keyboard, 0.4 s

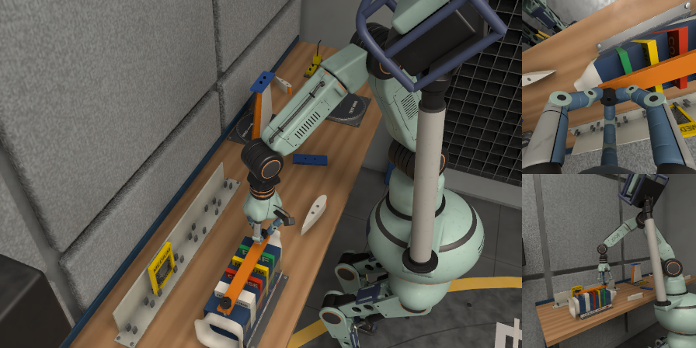R 7 977 809, 1 100 0, -97 1 -25, 20, tips 0 -18 144, 15 10 144, -14 10 144. Base. Camera 1148, 0 69 72, 100 0 0

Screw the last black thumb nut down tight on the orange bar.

> d1 e47 x4
